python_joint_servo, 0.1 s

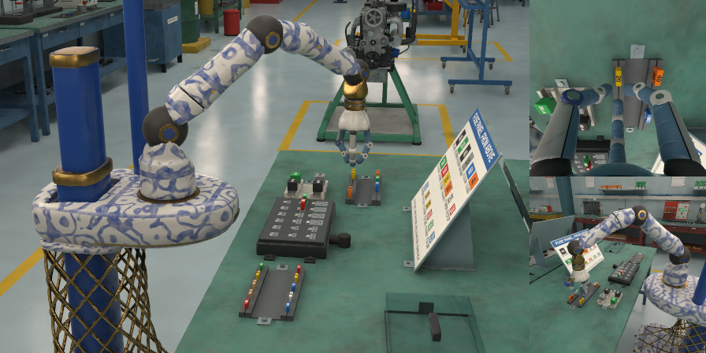R joints -27 44 16 77 -13 61 75, 503 336 74, 0 0 -100, 87 -50 0, 19, tips 0 -18 147, 15 9 147, -15 9 147. Torso joints 525. Base. Camera 630 -1707 705, -18 93 -32, 98 18 -1
arm.servo_j([-0.473, 0.771, 0.284, 1.340, -0.221, 1.059, 1.306])
arm.gripper.move(0.019)
arm.move_thumb(0.000, -0.018, 0.147)
arm.move_index(0.015, 0.009, 0.147)
arm.move_middle(-0.015, 0.009, 0.147)
torso.move(0.525)
base.move(0.000, 0.000, 0.000)

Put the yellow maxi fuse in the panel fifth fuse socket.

arm.servo_j([-0.482, 0.791, 0.280, 1.331, -0.224, 1.040, 1.312])
arm.gripper.move(0.018)
arm.move_thumb(0.000, -0.017, 0.147)
arm.move_middle(-0.015, 0.009, 0.146)
